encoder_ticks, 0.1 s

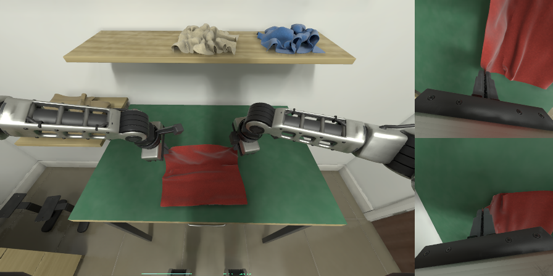R joints 62 37 -83 107 51 -75 149, 457 -106 899, 31 9 -95, -93 -20 -32, 2. L joints 85 45 -113 115 54 -59 -5, 436 152 903, 34 -8 -94, -94 -4 -34, 3. Torso joints 482. Base. Head 0 50. Camera 117 0 1351, 64 0 -77, 0 -100 0
2753,2472,1107,3262,2624,1191,3741,2,3017,2557,767,3357,2668,1372,1989,3,482,0,0,2048,2049,2617

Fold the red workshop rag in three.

2739,2501,1100,3337,2563,1185,3780,1,3007,2584,765,3428,2581,1349,2055,2,482,0,0,2048,2049,2616
